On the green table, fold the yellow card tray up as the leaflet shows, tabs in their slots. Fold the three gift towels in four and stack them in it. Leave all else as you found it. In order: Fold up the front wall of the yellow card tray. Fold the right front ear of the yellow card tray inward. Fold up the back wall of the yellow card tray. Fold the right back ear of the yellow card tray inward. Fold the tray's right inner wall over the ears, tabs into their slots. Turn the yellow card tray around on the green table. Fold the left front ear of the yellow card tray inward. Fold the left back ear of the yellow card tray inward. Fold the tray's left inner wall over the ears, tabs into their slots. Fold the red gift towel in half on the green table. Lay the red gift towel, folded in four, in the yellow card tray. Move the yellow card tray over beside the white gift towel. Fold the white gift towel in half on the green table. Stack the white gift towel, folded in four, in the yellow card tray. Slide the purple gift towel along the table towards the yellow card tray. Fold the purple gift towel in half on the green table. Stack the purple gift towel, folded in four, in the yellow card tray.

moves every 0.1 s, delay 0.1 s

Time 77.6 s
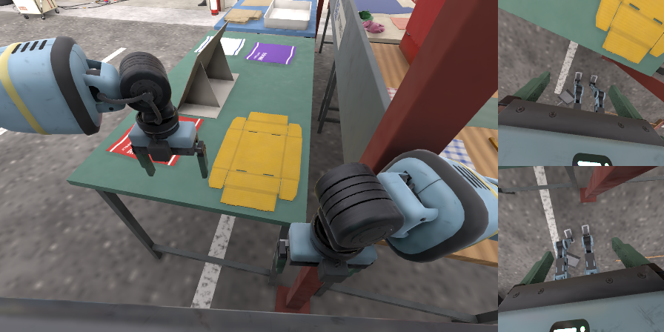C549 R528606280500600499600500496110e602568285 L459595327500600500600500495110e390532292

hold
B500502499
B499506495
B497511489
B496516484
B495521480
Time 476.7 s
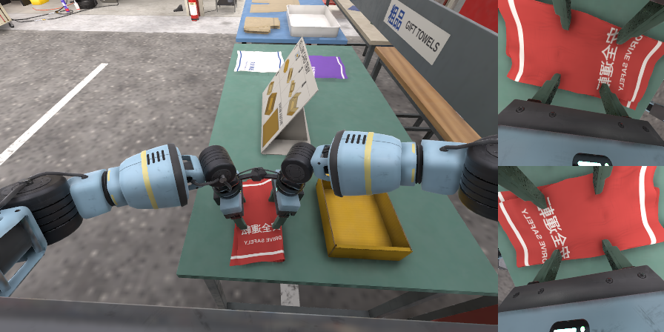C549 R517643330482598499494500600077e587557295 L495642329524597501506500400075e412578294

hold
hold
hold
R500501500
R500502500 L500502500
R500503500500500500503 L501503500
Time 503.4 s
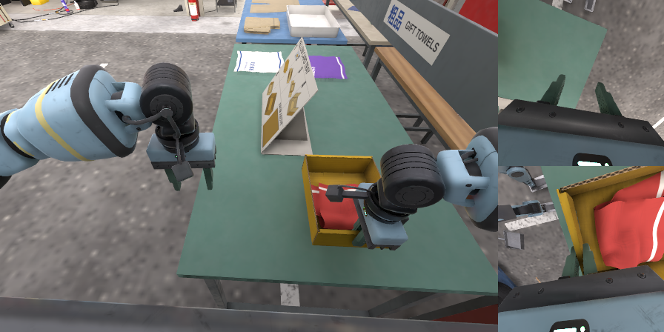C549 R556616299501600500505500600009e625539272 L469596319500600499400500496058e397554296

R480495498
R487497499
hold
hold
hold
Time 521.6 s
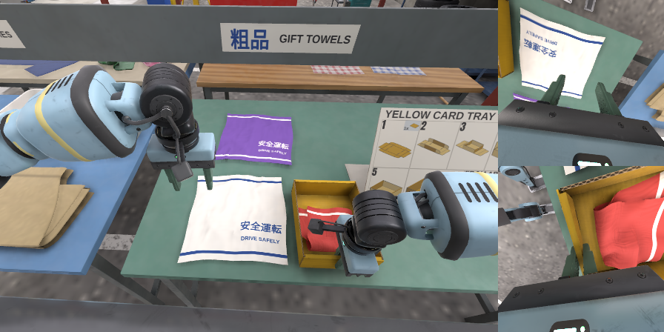C549 R553637293500600500503500600009e621551276 L469596319500600499400500496058e397554296

hold
R500500500
R500501500
R500503500
R500504500
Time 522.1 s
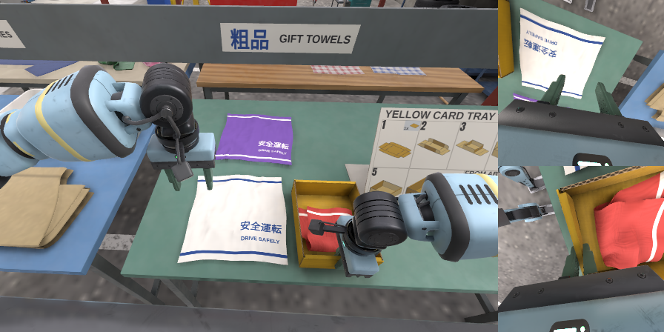C549 R552638293500600500504500600009e621551276 L469596319500600499400500496058e397554296

R500504500
R500503501
R500503501
R500500500
hold
hold
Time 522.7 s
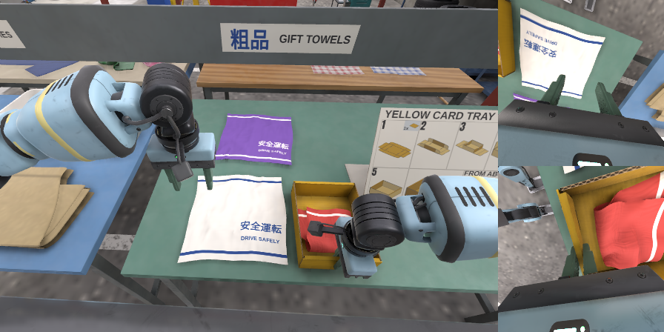C549 R552639293500600500503500600009e621552276 L469596319500600499400500496058e397554296

hold
hold
hold
R500500500500500500521
hold
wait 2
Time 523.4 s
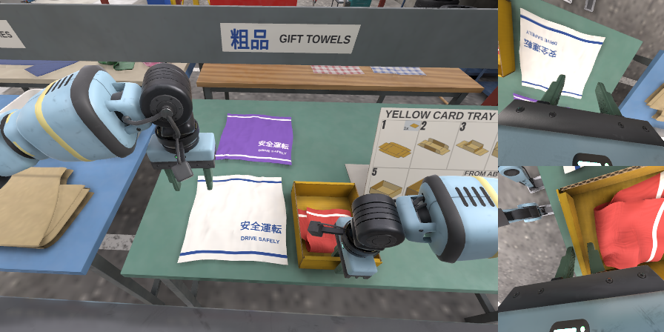C549 R552639293500600500503500600030e621552276 L469596319500600499400500496058e397554296

R500499500
R500486500 L501501504
R500467500500500499503 L503503509500499500500
R500463499500502499500 L505504512501499500500
R499472500499505500504 L505505512
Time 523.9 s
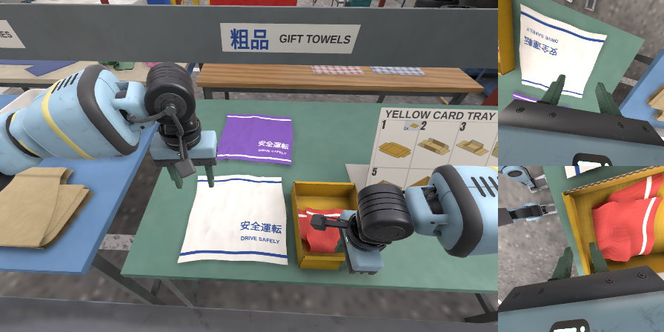C549 R552630293500600500504500600033e622549275 L470597322500600499400500495058e398554296

R496482500499509500500 L505505513502500500500
R492487501500512500500 L505506513
R487489502500514500500 L506507513502501500500
R484490502500514500505e487495513 L505508513503501500500
R480491503500514500500e484495515 L505508514503501500500
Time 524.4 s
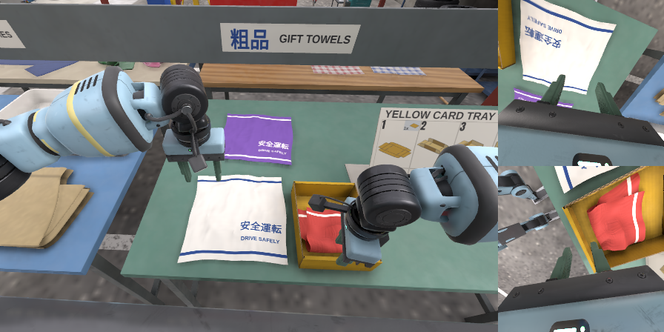C549 R548621294500600500524500597041e621545276 L473600329500600502400500496058e402555298

R477492504500514500503e482498516 L506509513
R476494504500514500500e480499517 L506509513502500500500
R475496503500514500500 L505511513503500500500
R474495504500514500500 L505510514503501500500
R474495504500514500505 L505510514502501500500
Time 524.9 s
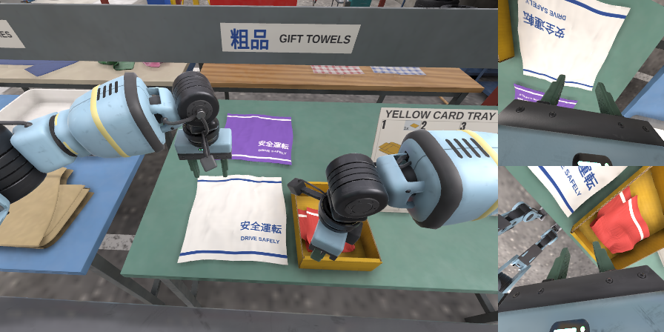C549 R535617296501600500549500587044e610543285 L476605336500600507400500497058e406557299

R475497504500514501500 L506511513502501500500
R476498503500513501500 L506511512502501500500
R477499503500513500500 L506511512502501500500
R478500503501514500503 L505510513503500500500
R478502503502514501500 L505510513503500500500
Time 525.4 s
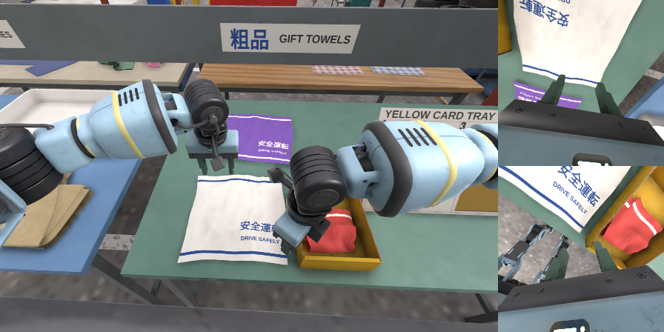C549 R522616298501600500570500571052e598545293 L479611343500599510400500499058e410559301

R478503504502514501500e481502508 L506510513502501500500
R478504503502514501500e480502508 L507510513502501500500
R478505503502514501500e480504507 L507510513502501500500
R477507503502513501500 L507512513502501500500
R477507503502513501503 L507511513503500500500
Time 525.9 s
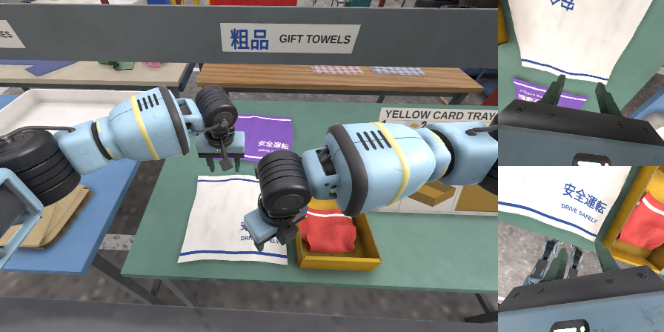C549 R510618299500600504587498550052e586547297 L483617350500599514400500500058e416561302

R478509503502514502500 L506512512
R479510503502514502503 L506512512502501500500
R480512502502513501500 L506513511503501500500
R480513502502513501500 L505514511503501500500
R482514502502514501500 L505516510
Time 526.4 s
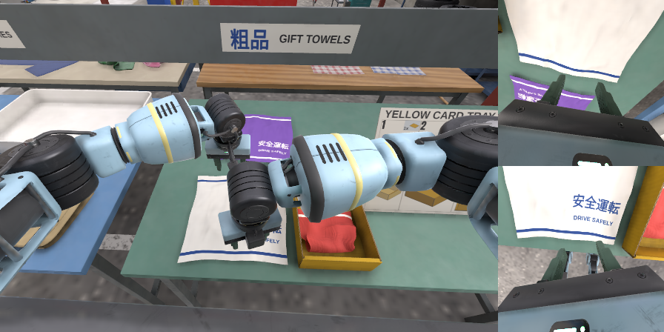C549 R498624301499600507597499526056e575553299 L486624357499598518400499501058e422564302

R484514502502514501500 L505517509502501499500
R485519501501512501500e483511500 L503520509
R487524501501510501500 L502523508502500500500
R489532501501508500500 L502528506502500500500
R490538500500507500500 L503531506502501500500
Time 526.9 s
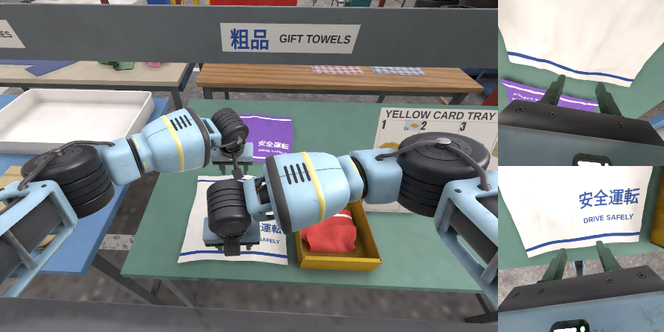C549 R490635301500599510600500503056e565560299 L488635362500598521400500502058e428568302

R493530500500505500500 L501523504
R497513500 L501510501501500500500
hold
hold
hold
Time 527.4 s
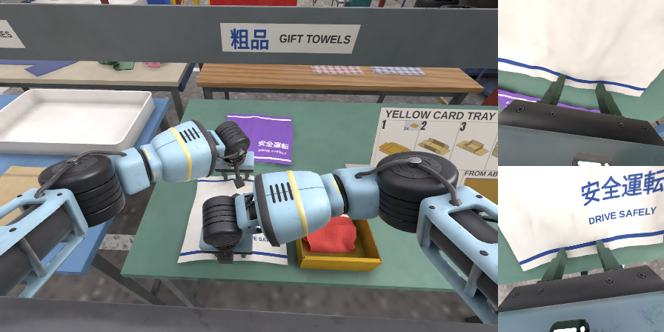C549 R487645301501599510600499497056e560567297 L489643363500597523400500502058e432573300

R500501500 L499501501
R500502500 L499502501
R500503500 L500503500
R500503501 L501503500
R500503501 L500503501
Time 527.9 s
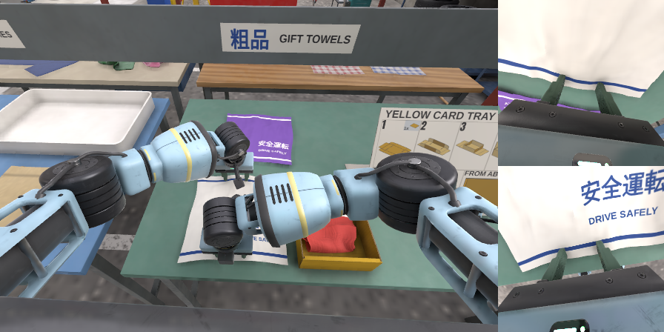C549 R487646301501599510600499497056e560568297 L488644363500597523400500502058e432573300

R500503500 L500503501
R500503500 L500503501
R500503500 L500503501
L500504501
R500503500500500500494 L500504501500500500492
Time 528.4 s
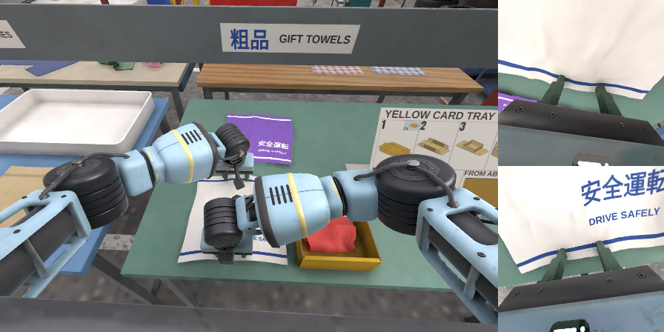C549 R487647302501599510600499497056e560568297 L488645364501597523400500502058e433574300

hold
hold
hold
L500503500
L499503500
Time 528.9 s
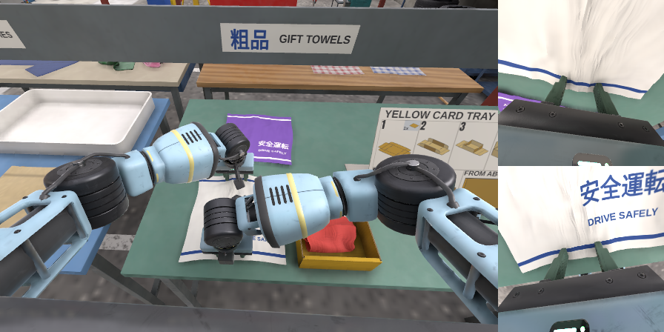C549 R487647302501599511600500497050e560569297 L489645364501597523400500502050e433574300

R501503500500500500494 L499503500500500500495
hold
R500502500
hold
R500502500499500500494 L499503501500500501493
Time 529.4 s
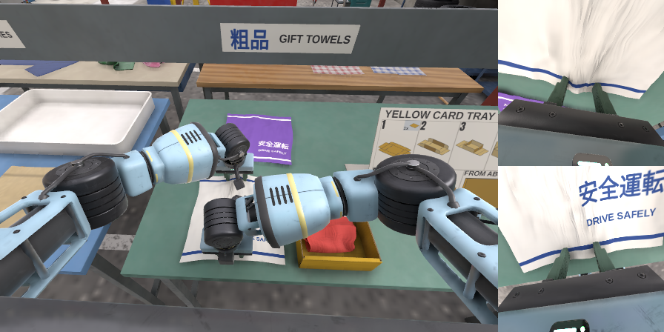C549 R487646302501599511600500497044e560568297 L489645364501597523400500503045e433574300

hold
R501503500500500500495 L499503500500500500495
hold
R501503500500500500493 L499503501500500500494
hold
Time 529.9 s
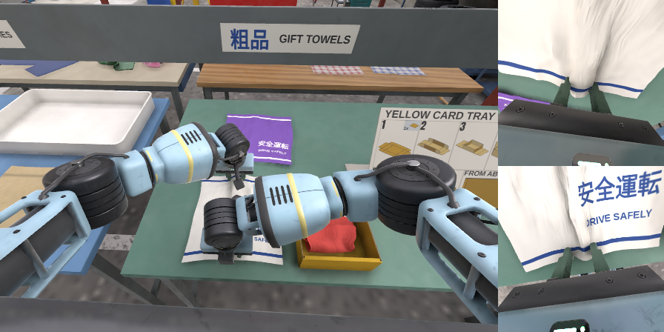C549 R487646302501599510600500497028e560569297 L489645364501597523400500503028e433574300

R500503500500500500495 L500504500500499500494
hold
R500503500500500500493 L499503500499500501494
hold
R501503500499500500494 L499504501500500500494
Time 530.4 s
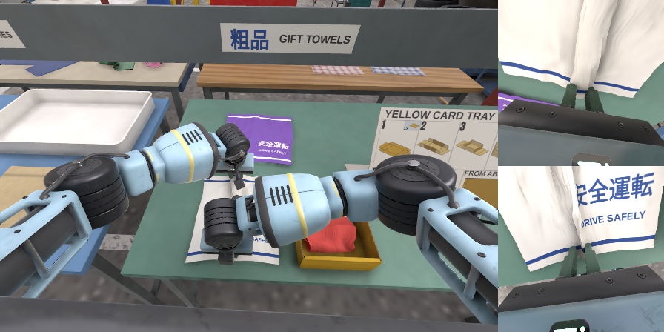C549 R487646302500599511600500497016e560569297 L489645364500597522400500502016e433573300

hold
R500503500500500500495 L499503500500500500493
R500503500500500500495 L499503501500500500493
L499503501500500500493
L499503500500500500493
L499503501500500500494
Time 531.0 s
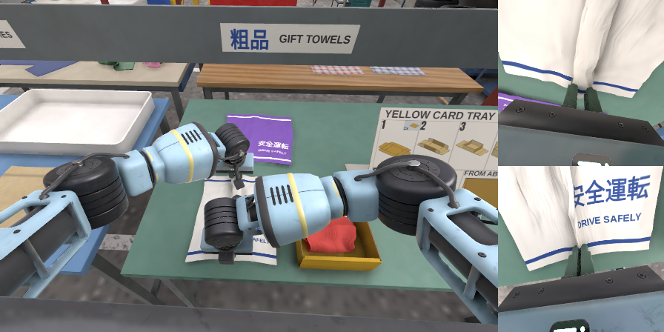C549 R487646302500599510600500498003e560569297 L489645364501597523400500503013e433573300

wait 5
L499504501
hold
L499503500
hold
R500504500 L499504501
R500503500
hold
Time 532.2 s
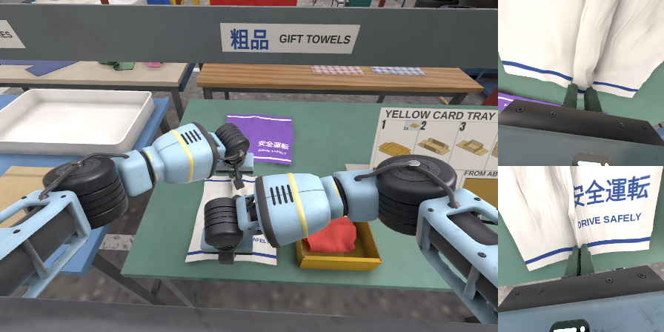C549 R487646302500599510600500498003e560569297 L489645364501597523400500503013e433574300

L499503500
hold
hold
L499504501
hold
hold
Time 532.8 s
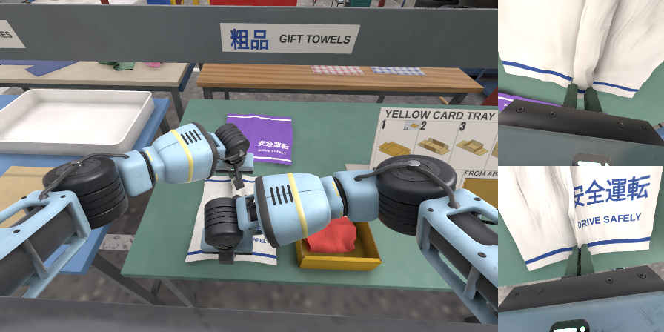C549 R487646302500599510600500498003e560569297 L489645364501597523400500503013e433574300

L499503500
R500504500
L499504501
R500503500
hold
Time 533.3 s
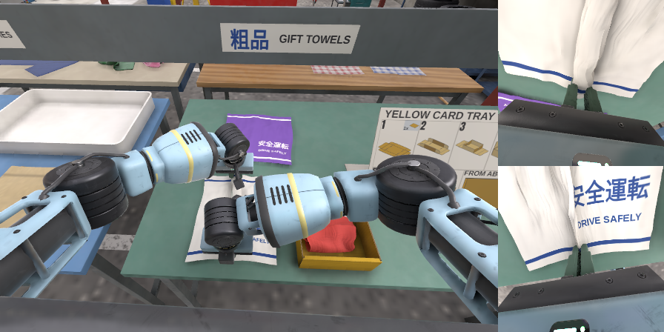C549 R487646302500599510600500498003e560569297 L489645364501597523400500503013e433574300

hold
hold
L499503500
hold
hold
L499504501
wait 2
